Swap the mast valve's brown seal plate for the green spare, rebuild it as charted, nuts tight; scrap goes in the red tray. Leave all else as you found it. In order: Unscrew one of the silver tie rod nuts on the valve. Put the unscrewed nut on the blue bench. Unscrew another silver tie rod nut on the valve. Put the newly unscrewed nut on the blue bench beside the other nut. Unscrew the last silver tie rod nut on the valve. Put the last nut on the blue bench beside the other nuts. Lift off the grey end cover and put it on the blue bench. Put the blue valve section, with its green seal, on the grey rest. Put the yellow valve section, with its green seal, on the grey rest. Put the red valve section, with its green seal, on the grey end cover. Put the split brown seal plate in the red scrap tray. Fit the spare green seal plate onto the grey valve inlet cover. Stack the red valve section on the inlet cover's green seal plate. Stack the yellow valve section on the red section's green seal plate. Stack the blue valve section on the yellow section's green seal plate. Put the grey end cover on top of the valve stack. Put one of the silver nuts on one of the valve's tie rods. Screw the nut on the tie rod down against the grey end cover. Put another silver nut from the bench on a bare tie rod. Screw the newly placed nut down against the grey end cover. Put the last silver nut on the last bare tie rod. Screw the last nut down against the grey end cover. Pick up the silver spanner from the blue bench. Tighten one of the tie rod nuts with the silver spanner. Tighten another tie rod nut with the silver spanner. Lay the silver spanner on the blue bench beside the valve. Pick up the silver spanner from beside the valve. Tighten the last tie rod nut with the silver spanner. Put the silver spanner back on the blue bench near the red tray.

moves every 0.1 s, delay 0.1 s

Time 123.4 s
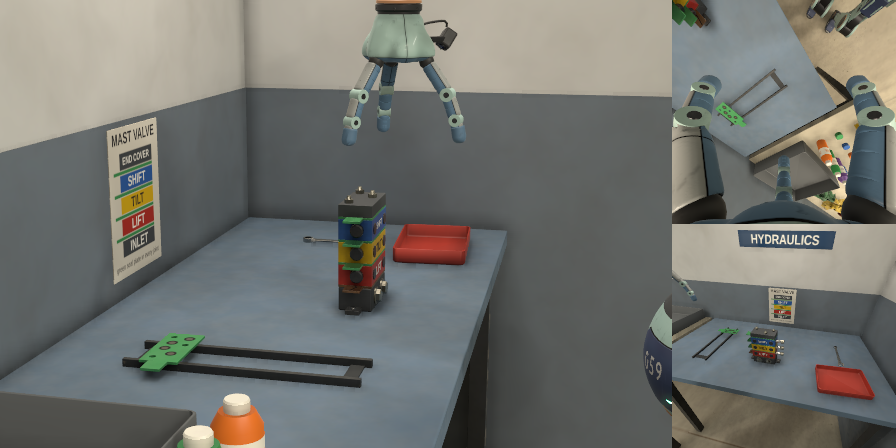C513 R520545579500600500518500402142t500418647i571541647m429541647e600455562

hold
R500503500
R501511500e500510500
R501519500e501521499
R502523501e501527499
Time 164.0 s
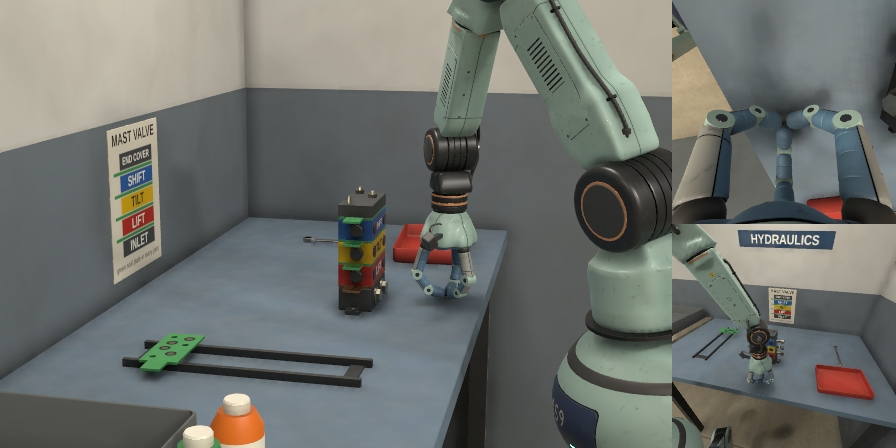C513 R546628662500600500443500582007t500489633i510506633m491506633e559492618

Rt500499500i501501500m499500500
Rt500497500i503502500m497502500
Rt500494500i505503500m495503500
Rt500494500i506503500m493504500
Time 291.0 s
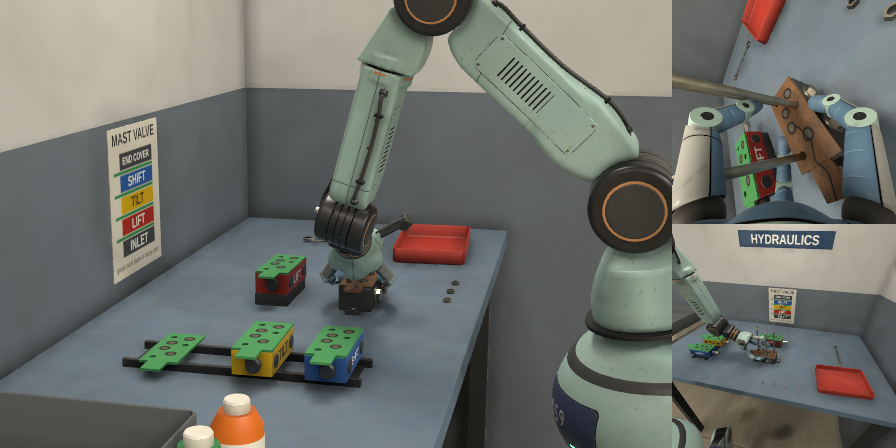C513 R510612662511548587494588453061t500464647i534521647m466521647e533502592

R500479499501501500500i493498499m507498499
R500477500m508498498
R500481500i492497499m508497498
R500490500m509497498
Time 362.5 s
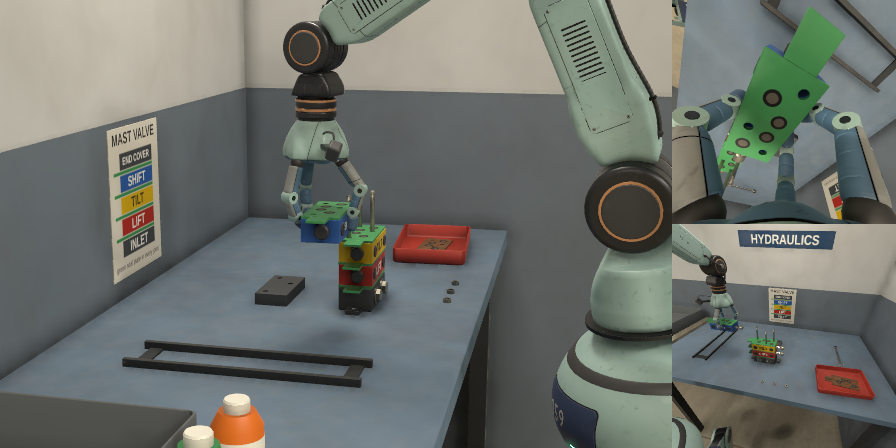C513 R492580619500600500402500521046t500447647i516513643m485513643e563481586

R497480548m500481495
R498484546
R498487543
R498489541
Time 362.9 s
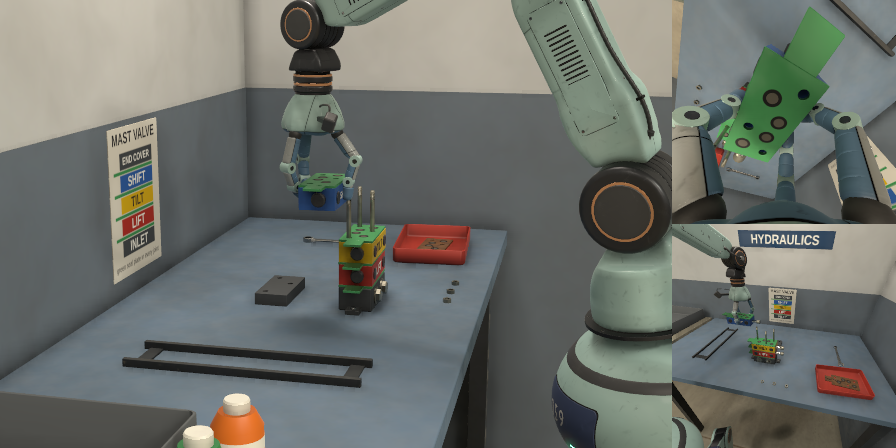C513 R490574639499600500402500521046t500447647i516513643m485513644e558484593

R498491541
R498493541
R499494539
R499494535500501500500
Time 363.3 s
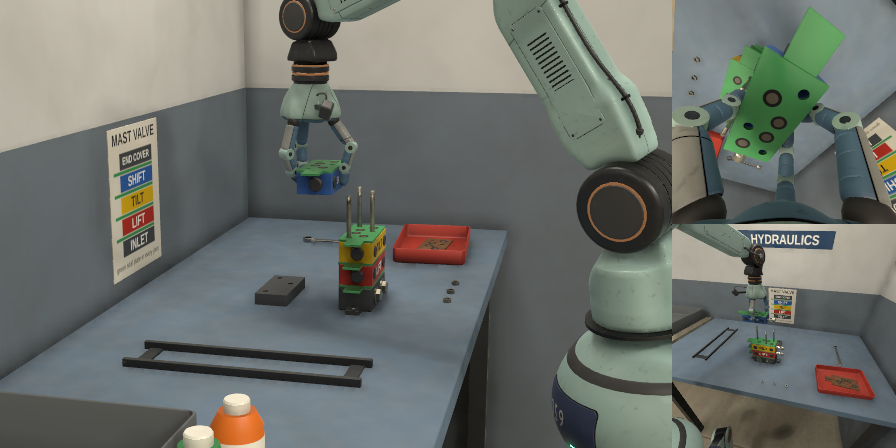C513 R489573657500600500402500521046t500447647i516513643m485513644e553489603

R499494526
R499495514
R500495505
R501496500
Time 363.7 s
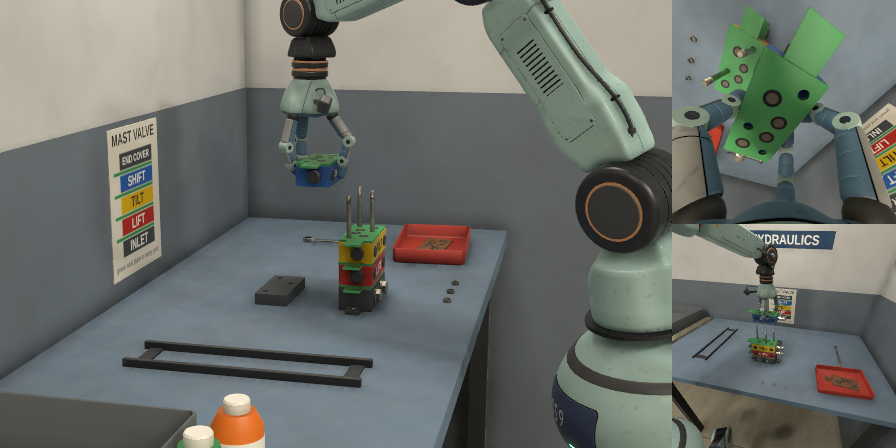C513 R488572665499600500402499522046t500447647i516513643m485513644e551492608

hold
R501496499500500499500
R504496499
R511496498
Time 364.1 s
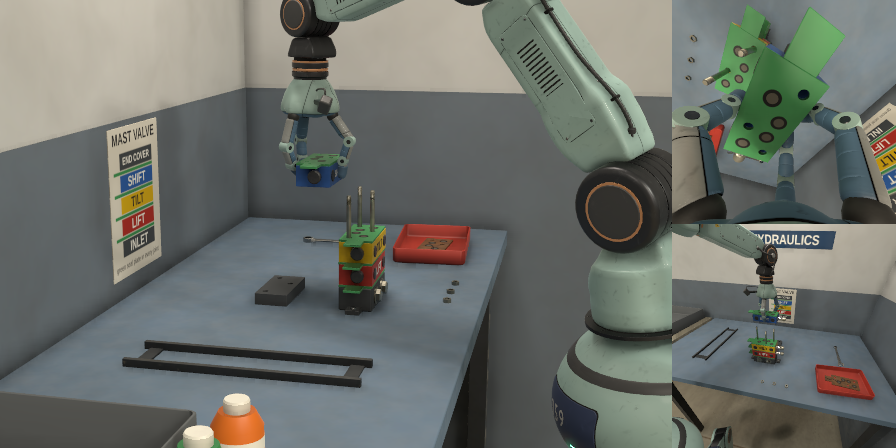C513 R489572665499600500402499522046t500447647i516513643m485513644e551492607

R520496497501500500500
R530497497
R534499496
R529501497501501499500t500530493i501482496m499481495
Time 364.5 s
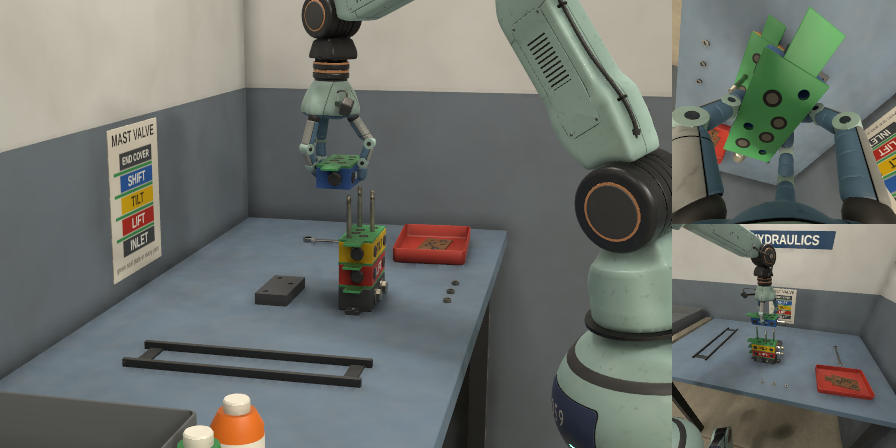C513 R500573664498600501403498522046t500447647i516513643m485513644e558486603

R519503498
R509504498500500499500
R502504499
R500504500
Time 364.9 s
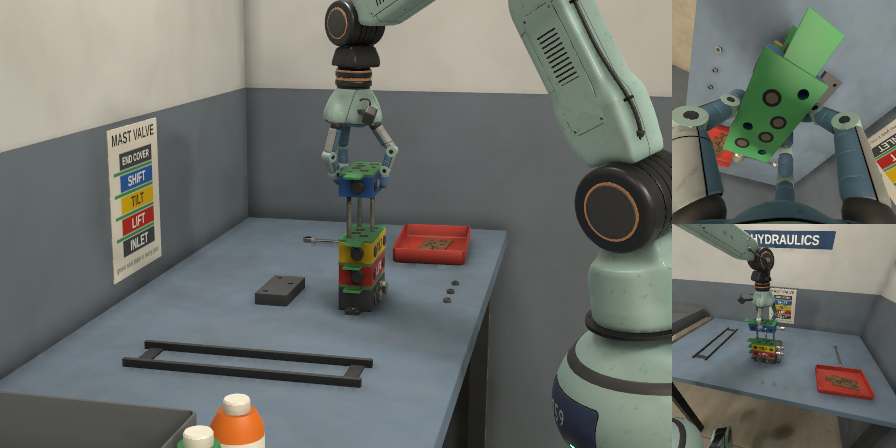C513 R505576664498600502403497523046t500447647i516512644m484512644e561485601

R501502500
R501499500
hold
hold
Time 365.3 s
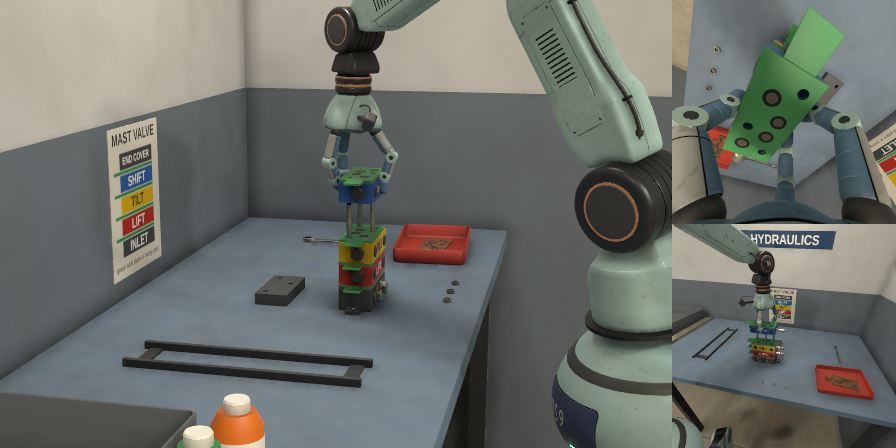C513 R505578664498600502403498523046t500447647i516512644m484512644e560485602

hold
hold
R501495499
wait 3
R500499499
R501502499
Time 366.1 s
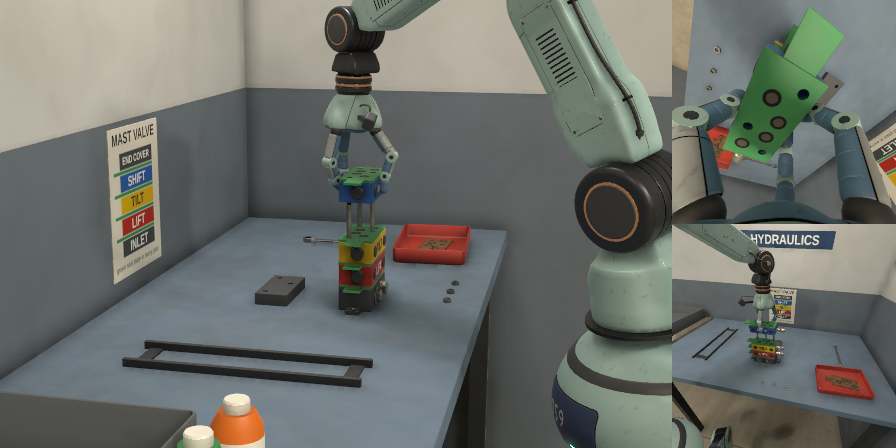C513 R505578664498600502403498523046t500447647i516512644m484512644e560485602

R501504500
R500503500499499500500
hold
R501497499500500499500
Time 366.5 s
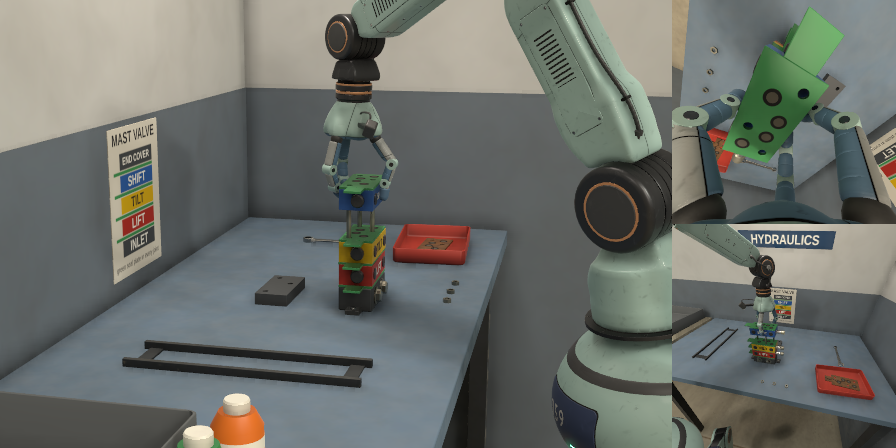C513 R505581664497600501402497522046t500447647i516512644m484512644e559486603

R501495499
hold
R500497500
R500502499
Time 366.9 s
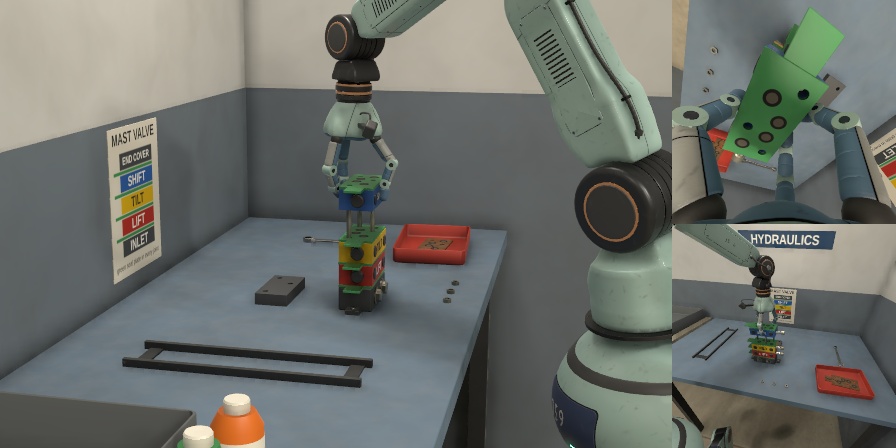C513 R505581664498600501403498522046t500447647i516512644m484512644e559486603

R500507499
R500510499
R501511499
R501512499
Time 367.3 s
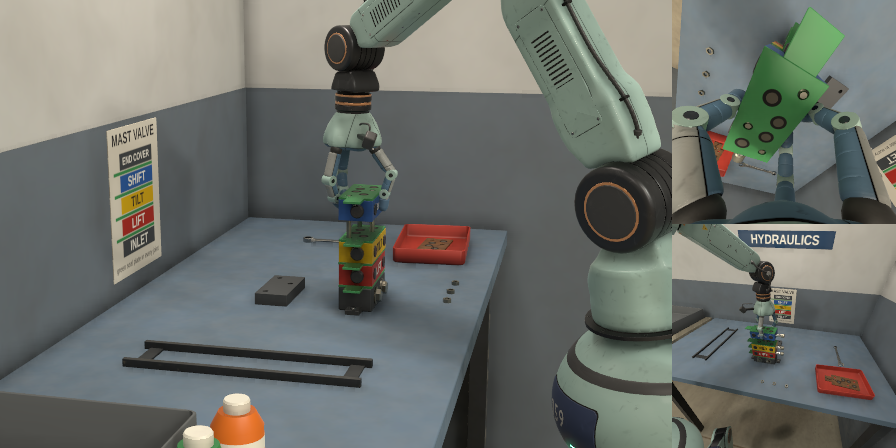C513 R505587664498600501403498522046t500447647i516512644m484512644e558487604

R501512500
R501511500
R501511499500499500500t500524496i498489497m502489497
R501505499t500508499i500496499m500496499
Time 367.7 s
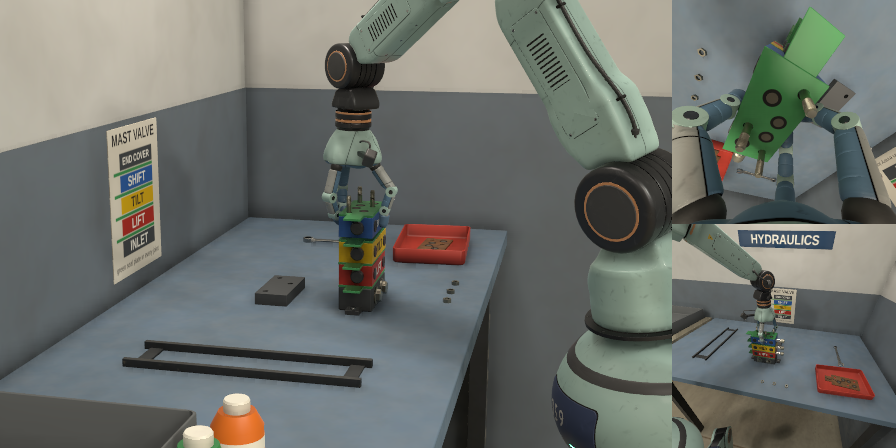C513 R505594664497600501402497522046t500446646i515512644m484512644e556488606

Rt500499500i501500500m499500500
Rt500497500i504501500m497501500
Rt500495500i506501500m495501500
Rt500484500i531514502m469514502
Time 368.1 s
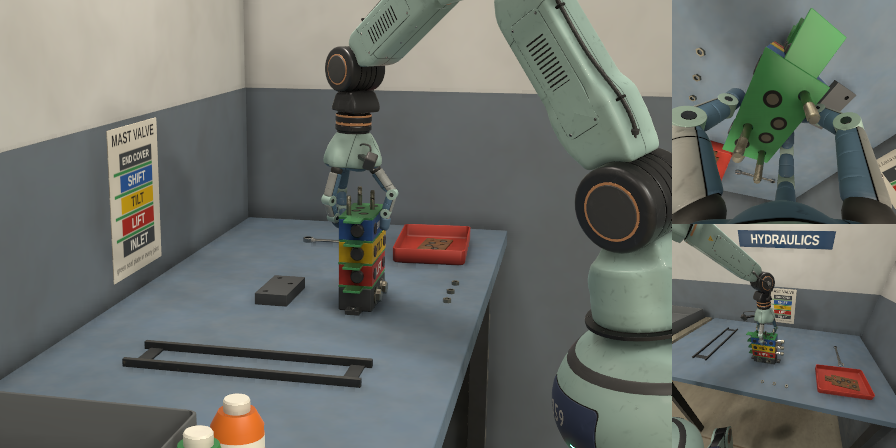C513 R505594664498600501402497521053t500443646i518515644m482515644e556488606

Rt500483500i544520500m457520500
Rt500490500i535516500m467516500
Rt500501500i514507500m487507500
Rt500507500i500500501m499500501
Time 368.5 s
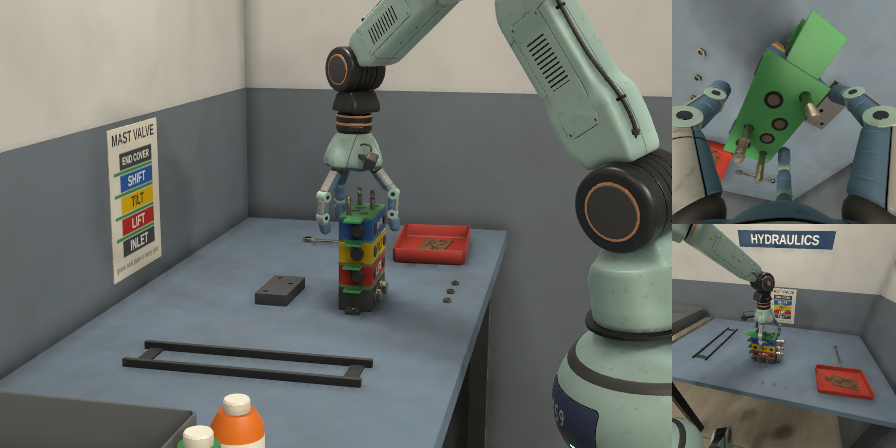C513 R506594664498600501402498521118t500429647i557532646m445532646e556488606

Rt500509500i496498501
Rt500507500
Rm501499500
hold
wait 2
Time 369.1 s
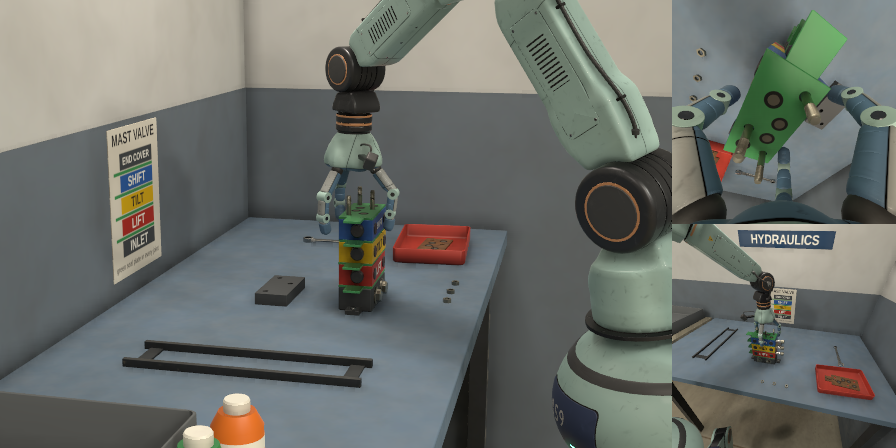C513 R506594664498600501402498521107t500438647i553531646m447531647e556489606

hold
R500501500
hold
hold
R499500500
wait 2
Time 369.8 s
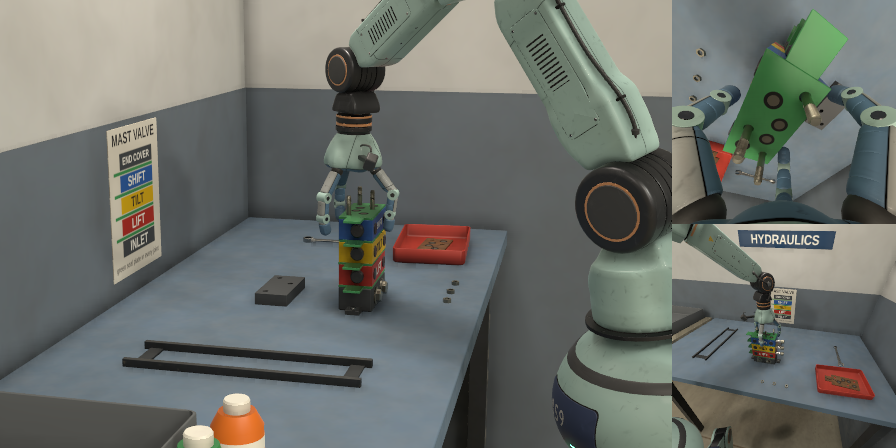C513 R505594664498600501402498521107t500438647i553531646m447531647e556489606

R500492500
R500482500
R500471500
R497463500
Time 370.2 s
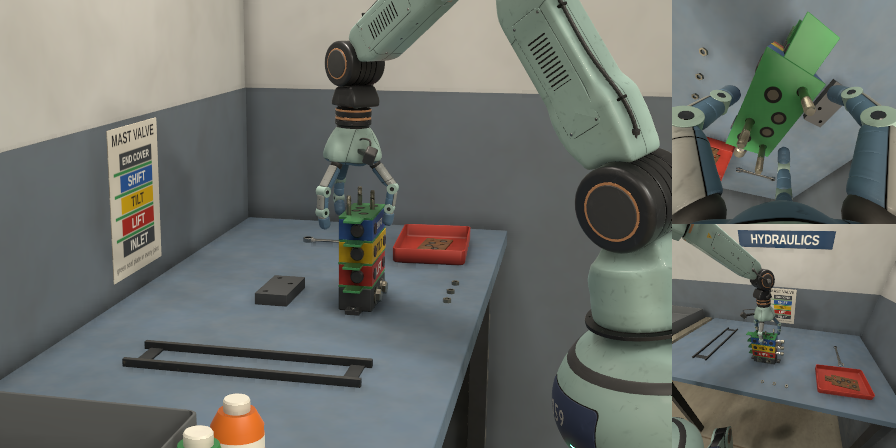C513 R505589664498600501402498521107t500438647i553531646m447531647e558487604

R484464500
R469471500499501499500
R455486500
R448502499499500499500
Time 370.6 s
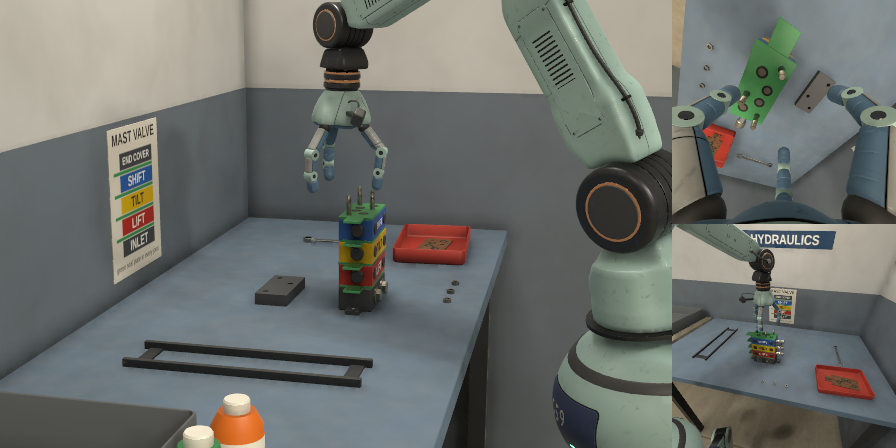C513 R496574664499600501403498522107t500438647i553531646m447531647e554489605

R455522499499500499500
R468539499500500499500
R481550499
R490553500
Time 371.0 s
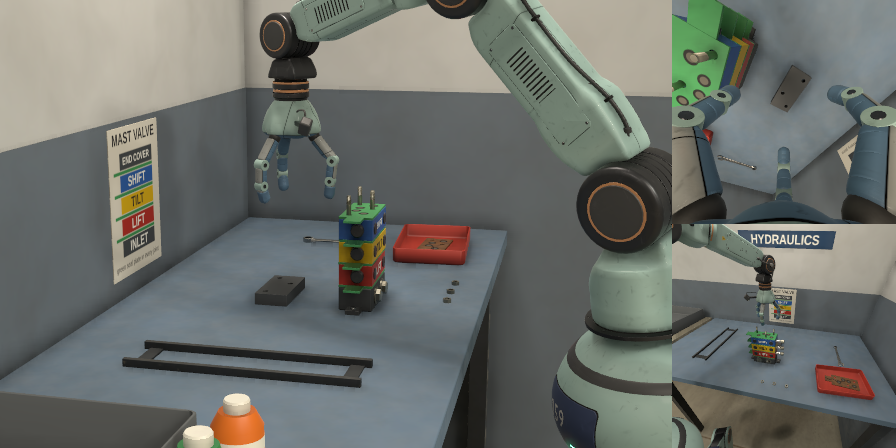C513 R479586663501600500402501522107t500438647i553531646m447531647e542500611

R494549500
R495542500
R497530500
R498519500
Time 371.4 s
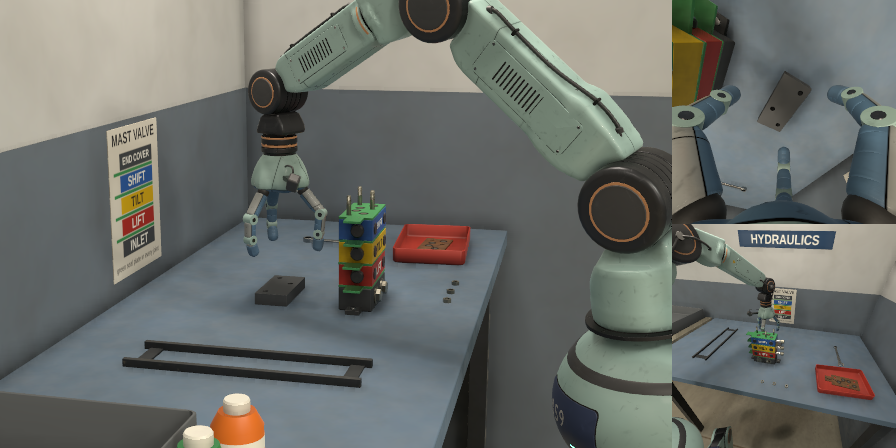C513 R476606663501600500402501522107t500438647i553531646m447531647e536507614

R499509500
hold
hold
hold
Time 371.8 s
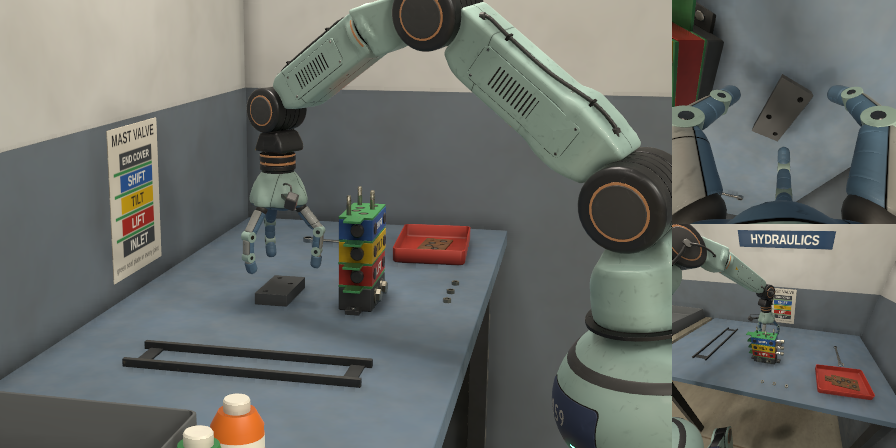C513 R475610663500600500402500522107t500438647i553531646m447531647e536508615

R498504505
R495509510
R493516516
R491520520
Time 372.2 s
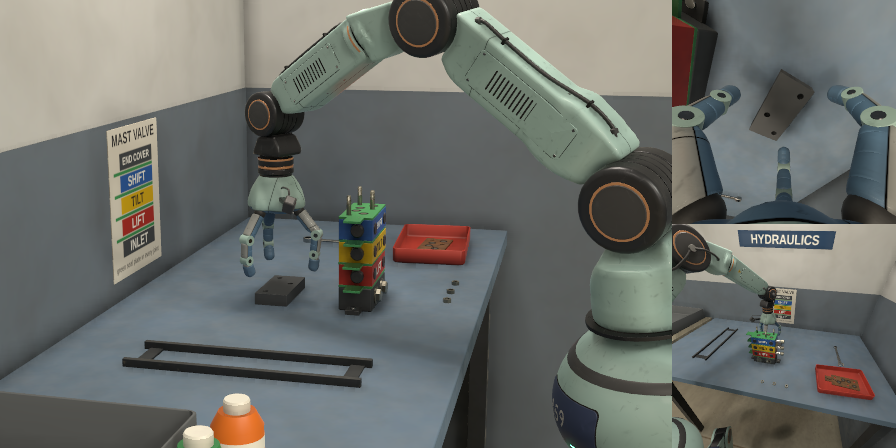C513 R473614667501600500402500522107t500438647i553531646m447531647e533512618

R493521515
R496521508
R499518502
R500515500
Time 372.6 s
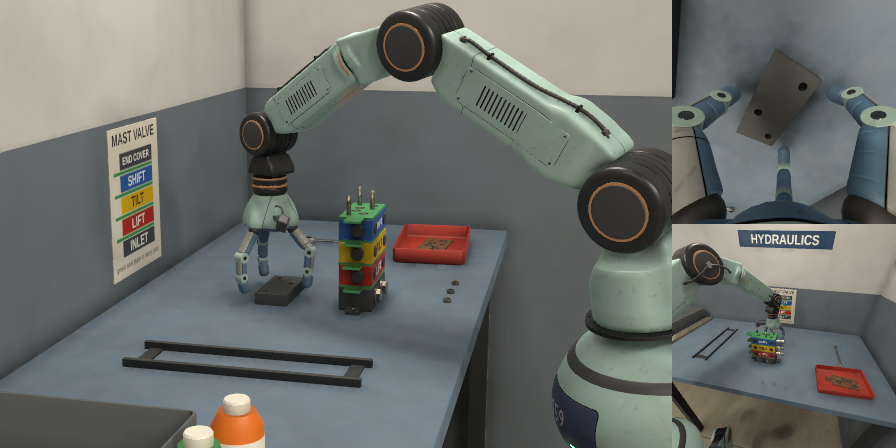C513 R471623671501600500402501522107t500438647i553531646m447531647e530520622

R500508500
hold
R500500500
Rt500510500i489494500m511494500
hold
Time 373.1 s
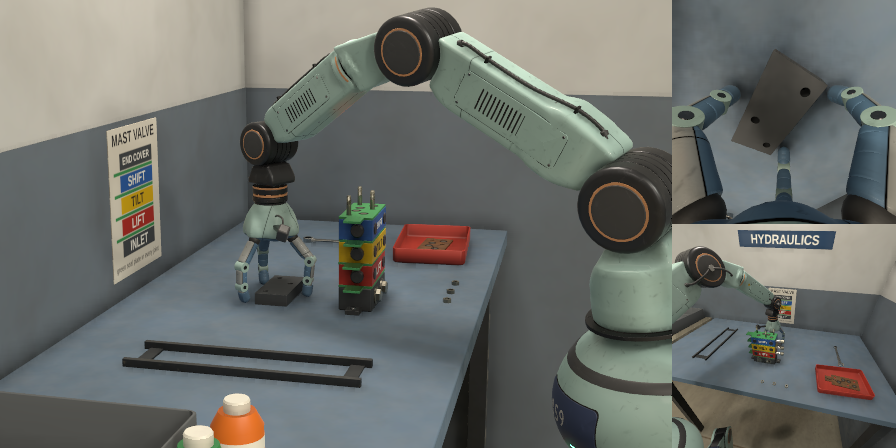C513 R471625671500600500402500522106t500439647i553530647m447530647e530521622

Rt500509500i489494500m511494500
Rt500505500i490494500m510494500
Rt500504500i490494500m510494500
Rt500495500i490494500m510494500
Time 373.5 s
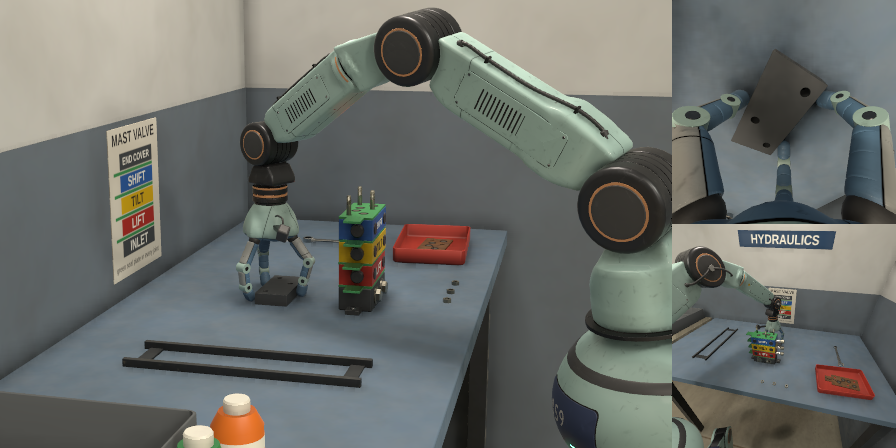C513 R471625671500600500402500522078t500449647i539522647m461522647e530520622

Rt500502500i498499500m502499500
Rt500511499i490494497m510494497
Rt500523496i480488492m520488492
Rt500529493i472483487m528484487
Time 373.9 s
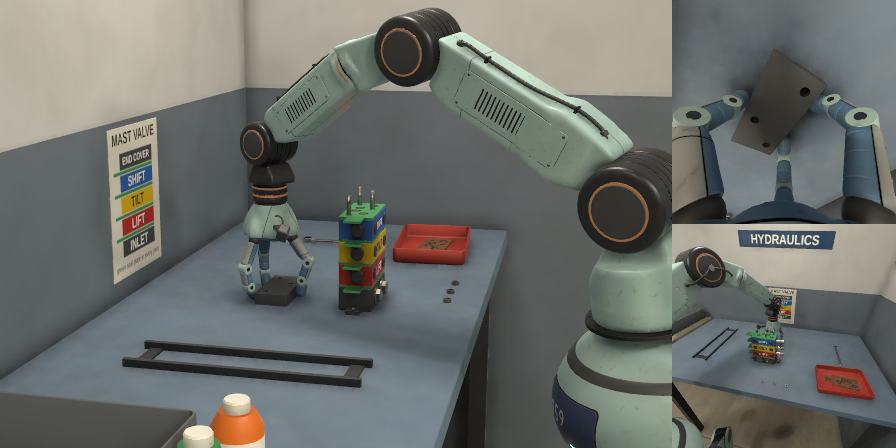C513 R471625671500600500402500522064t500451647i530519646m470519646e530521622

Ri479484490m521484490
Rt500532492i486482493m514482493
Rt500530493i492482495m508482495
Ri493481494m507481494
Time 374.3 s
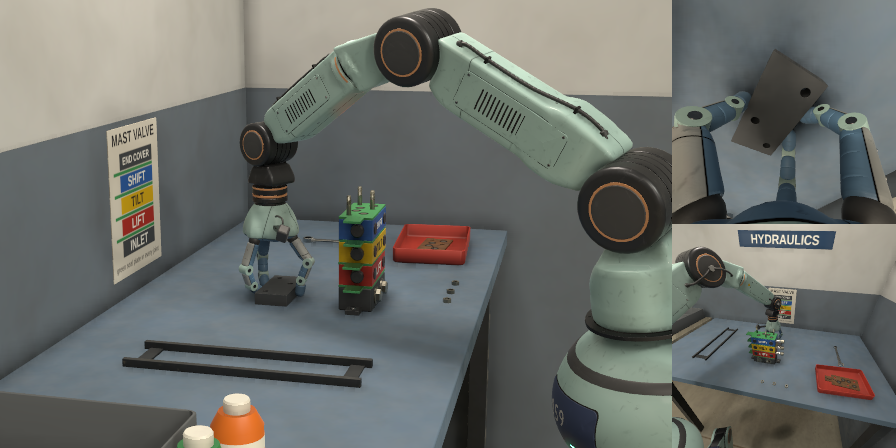C513 R471625671500600500402500522049t500452646i518518643m483517643e530521622

hold
R500496500t500531492i494480494m506480494
R501490500
R501479500i495480494m505480494
R502466499
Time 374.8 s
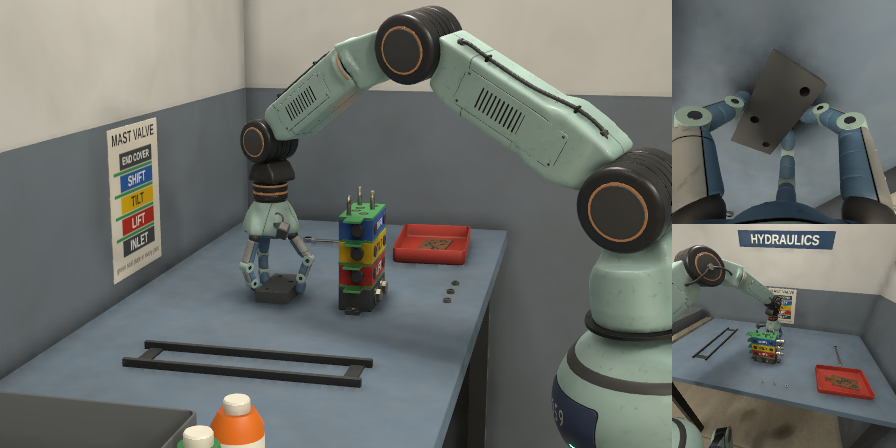C513 R471621671500600500402500522049t500451647i518517643m482517643e531518622

R503453498i496479494m503479494
R504446498
R504443499i497479495m502479495
R504443499i498479495
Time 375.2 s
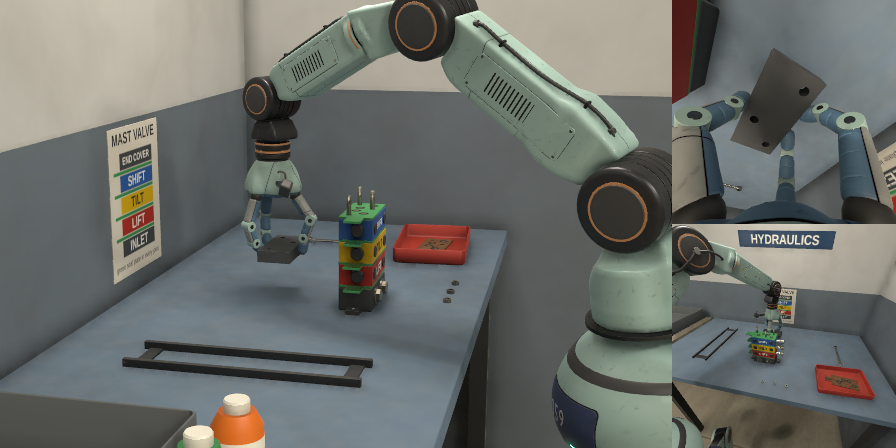C513 R473600671500600500402500522049t500451647i518516644m482516643e536509618

R508445497i499479495m501479495
R514447494499500499500
R521455492
R528467490
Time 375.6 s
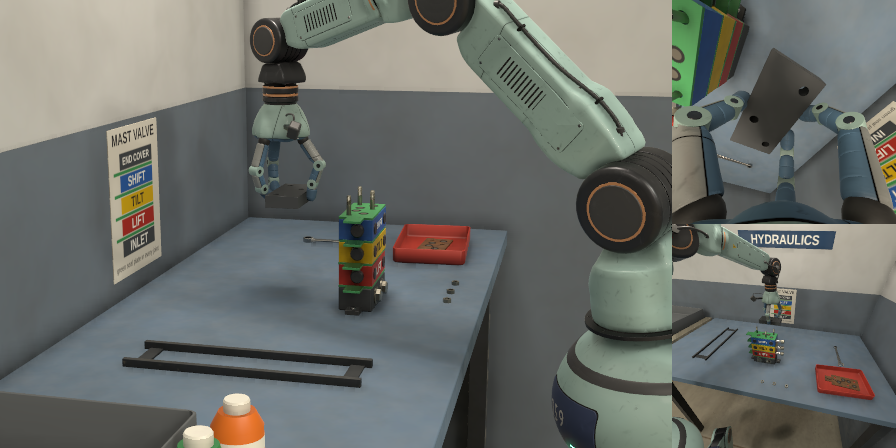C513 R479578668500600500402500522050t500450647i518516644m481516644e543500613

R529478489
R523488490
R514494494
R506497498
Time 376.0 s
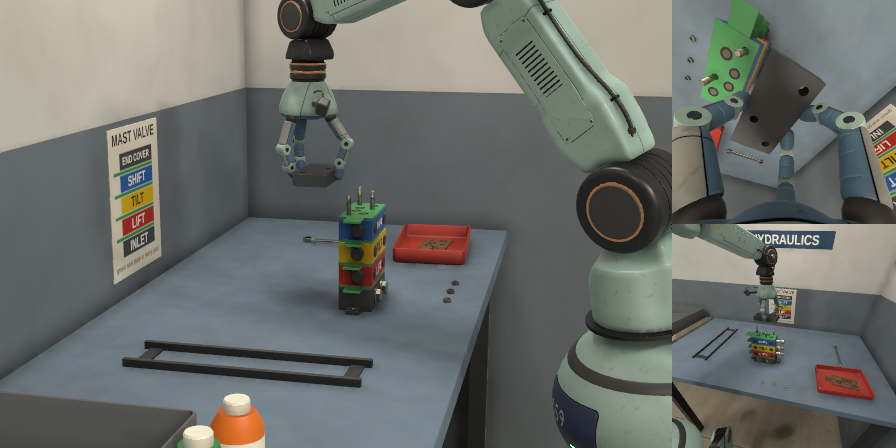C513 R489573665500600500402500522050t500450647i519516644m482516644e551492607

hold
Ri500479495m500479495
hold
R504498499
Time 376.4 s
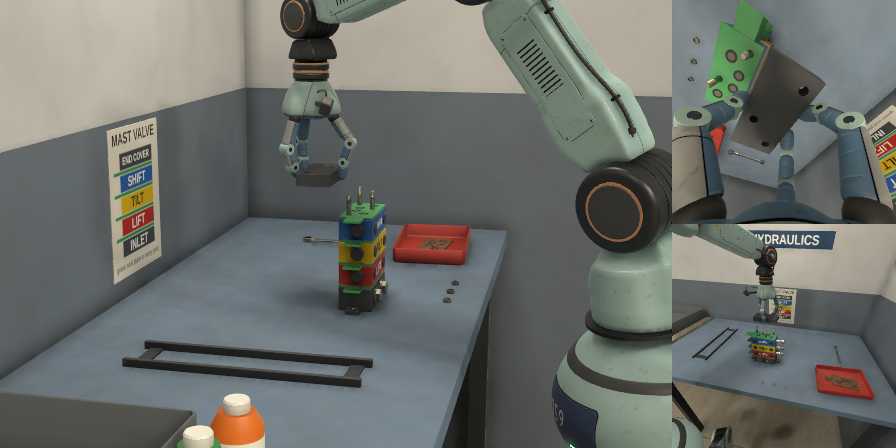C513 R489573665500600500402500522050t500450647i519516644m481515644e551492607

R512498498
R521498498
R531499497
R533501497
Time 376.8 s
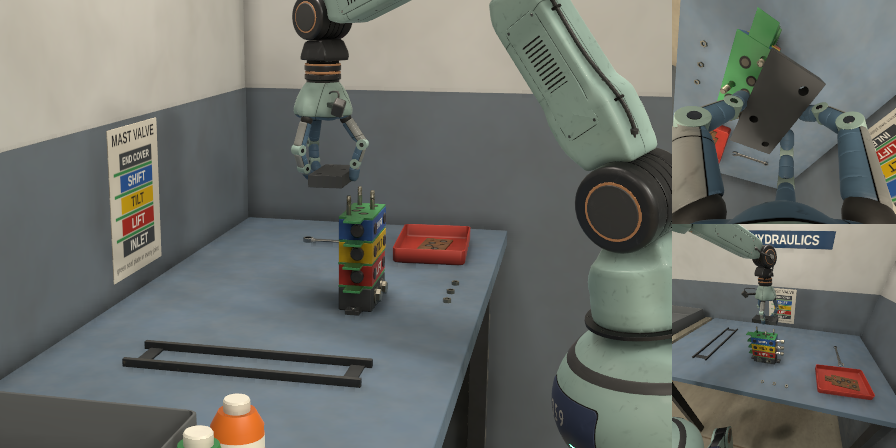C513 R498574664500600500402500522050t500450647i519516644m481515644e556488604

R528503497501499500500
R518505498
R507505499500500499500
R502505500
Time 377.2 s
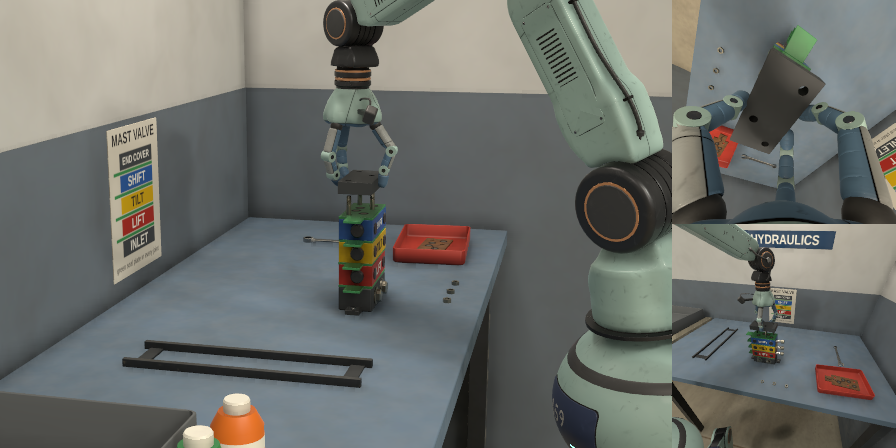C513 R506577664499600500402499521050t500450647i519515644m481515644e560485602

R500505500
R500503499
R500500499
hold
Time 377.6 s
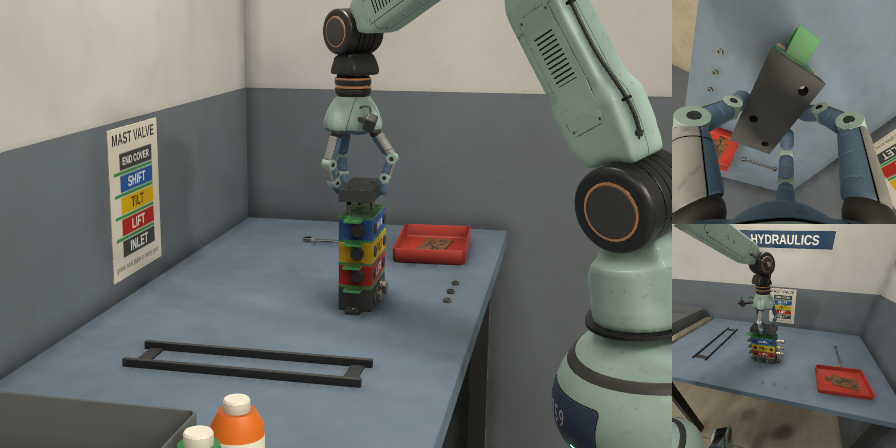C513 R506579664500600500402500521050t500450647i519515644m481515644e559486602

hold
R500501500
R500504501
R500505501
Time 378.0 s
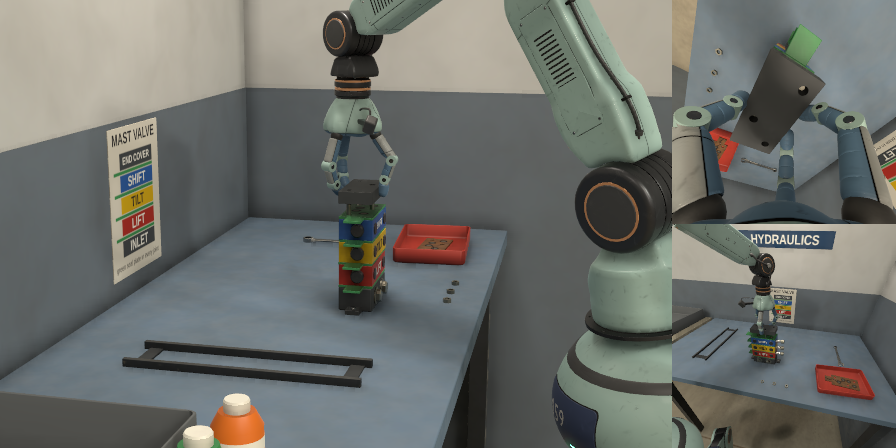C513 R506581664500600500402500521050t500450647i519515644m481515644e559486603

R500504501
R501504501
hold
R501503501499500500500t500533491m499480496
hold
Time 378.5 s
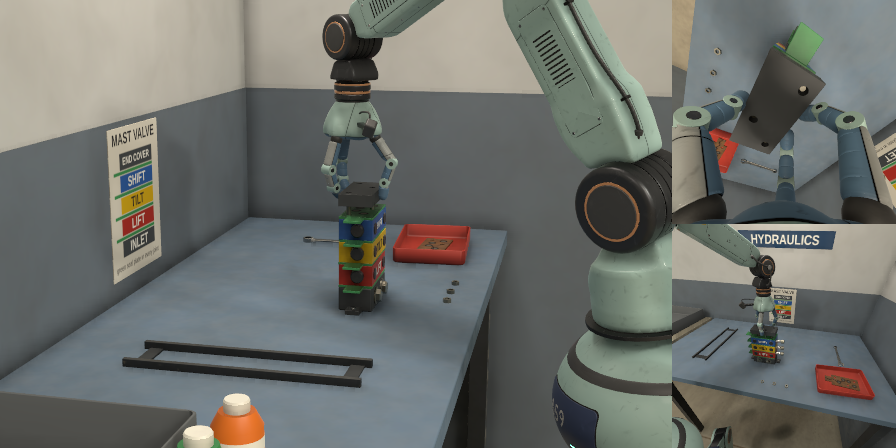C513 R506581664500600500402500522049t500450647i519515644m482515643e559486603

hold
R501499501500500500500
R501496501500500501500
R500494500
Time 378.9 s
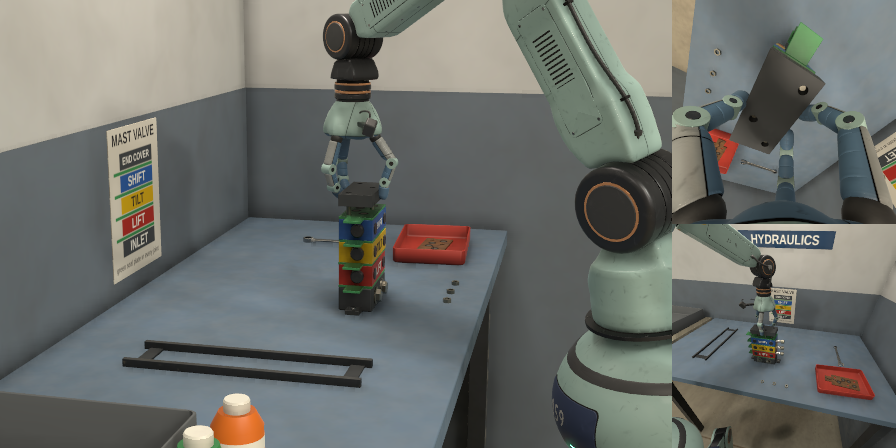C513 R506581664499600500402499522050t500449646i519515644m482515644e559486603

R500494499
R500496499
R500499499
R500503499
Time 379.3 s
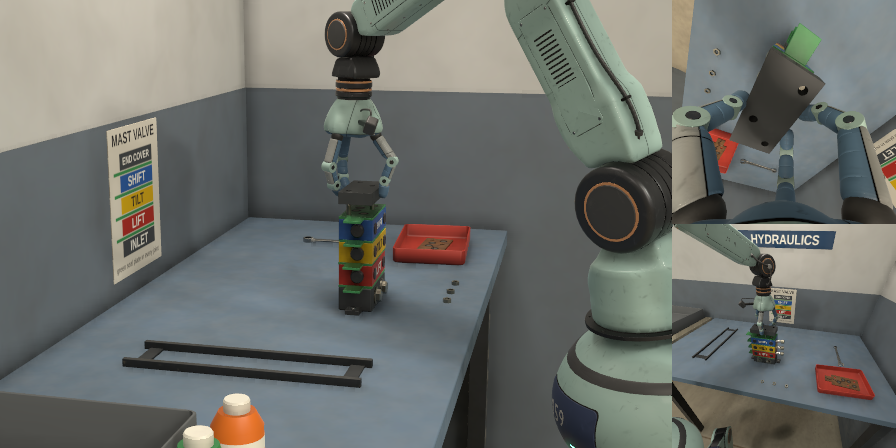C513 R506580664498600500402499522050t500449646i519515644m481515644e559486603

R500505500
R501503500
hold
hold
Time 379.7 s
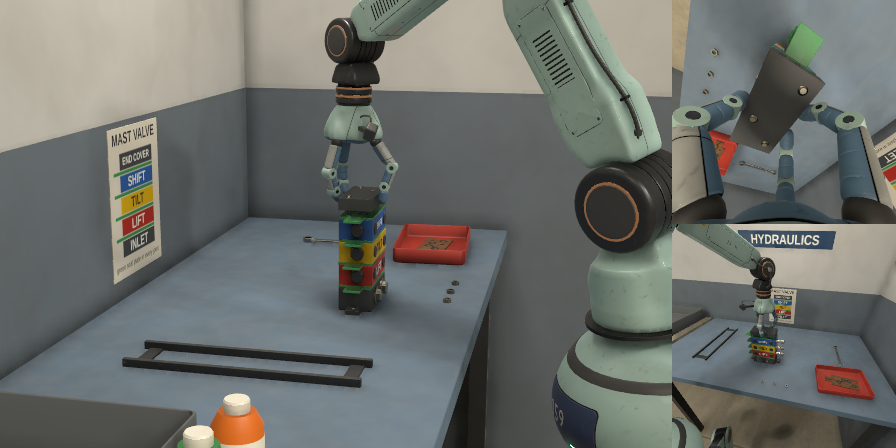C513 R506583664498600500402498522050t500449646i519515644m481515644e559486603

hold
R500501499
R500504499
R500504499
R500503499501500499500
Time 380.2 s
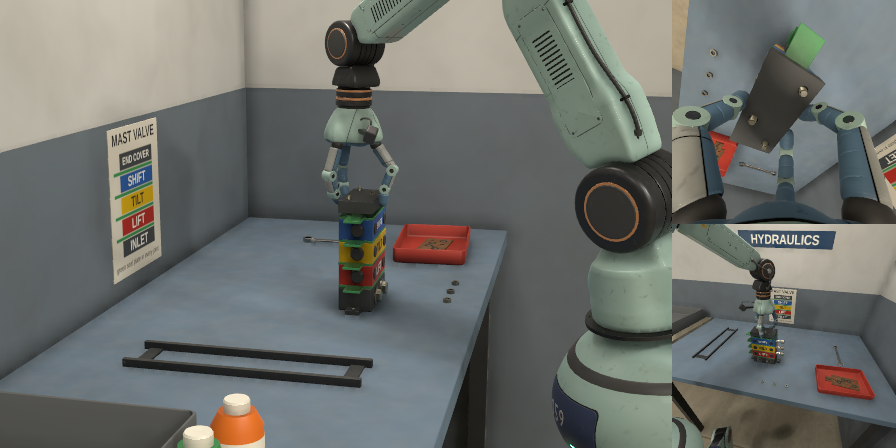C513 R506584664498600500402498522050t500449646i519515644m481515644e558487603

R500501499
hold
hold
R500502500500500500500t500528495i500485497m500485497
Rt500514501i513492504m486492504
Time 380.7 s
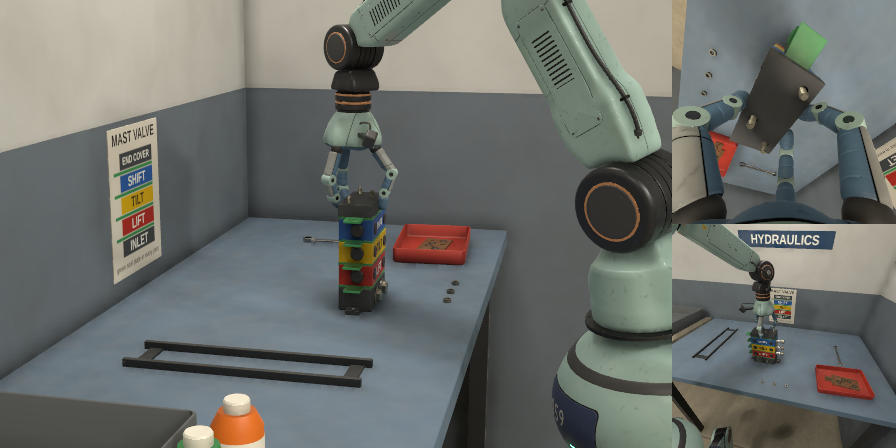C513 R506585663499600501402499522050t500449646i519515644m481515644e558487603

Rt500494504i532509507m467509507
Rt500476502i543521505m457521505
Rt500473499i535521500m465521500
Ri523516496m478517496
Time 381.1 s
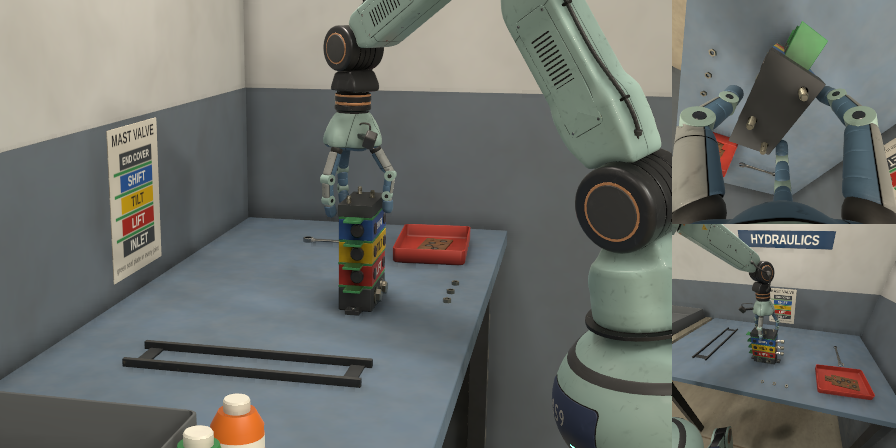C513 R506586663499600501402499522120t500428650i557532651m442532651e558487603

Rt500490498i514509496m487509496
Rt500495499i508505497
Rt500496498m496502498
Rt500498499
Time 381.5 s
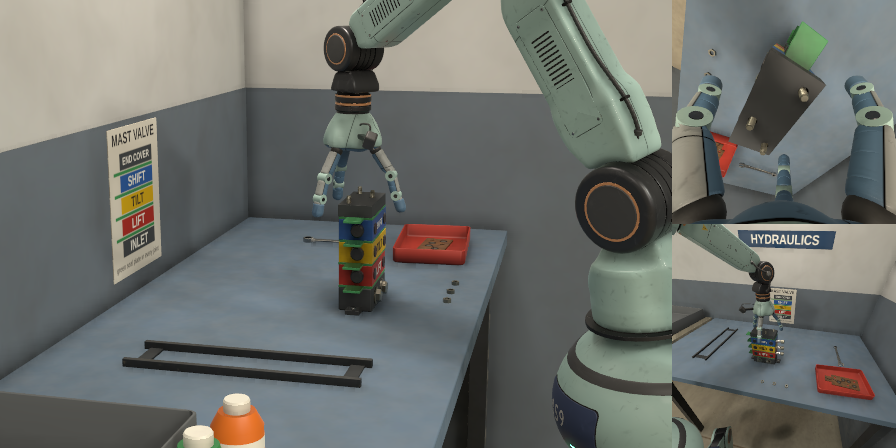C513 R506586663499600501402499522142t500418647i571541647m430541647e558487603

R500495500t500513500i490494500m510495500
R500487500t500514500m510494500
R505480499500502500500i491495499m509495499
R515476499500505500500t500506499i491495499m508495499
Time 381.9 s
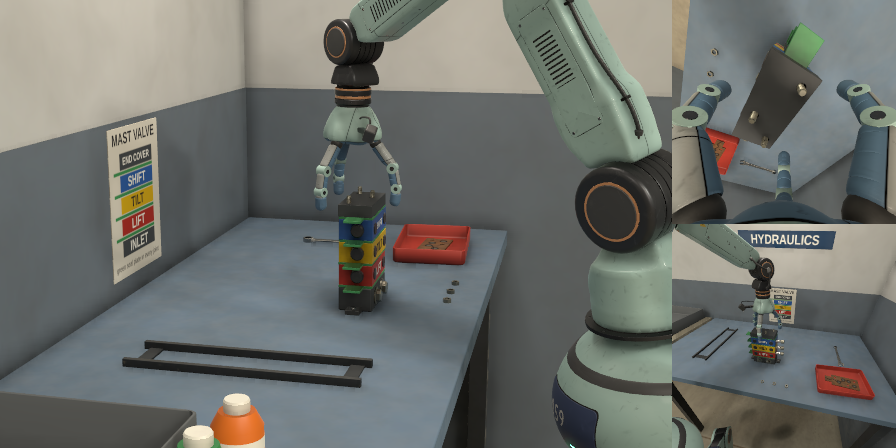C513 R506581663499600501403499523123t500431647i560535647m440535647e560485602

R530480499500510500500t500505500i491495500m509495500
R546491498499516500500t500506500i490494500m510494500
R557501497499520500500t500506500i489494500m510494500
R558509496500522499500t500507500i490494500m510494500
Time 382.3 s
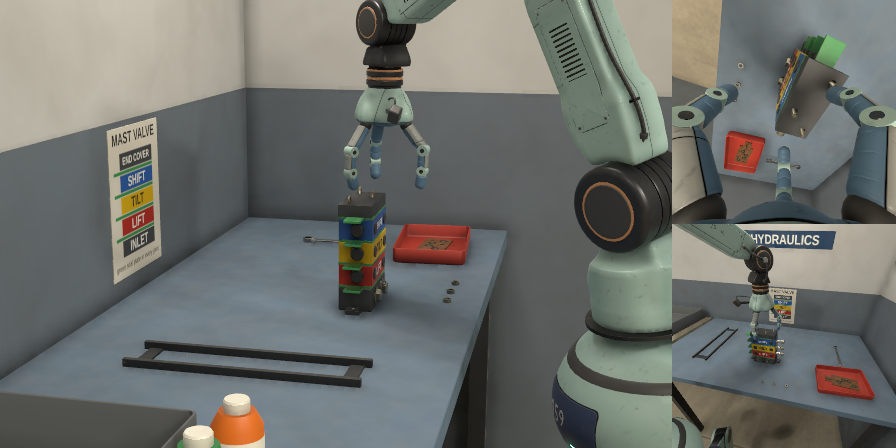C513 R525576663498600501410498543101t500438647i549528647m451528647e569480595

R550522497500521499500t500508500i490494500m510494500
R537539498499520499500t500508500i490494496m510494497
R525552499499518499500t500509500i490494492m510494493
R515557499500515499500t500509500i488493487m511494488
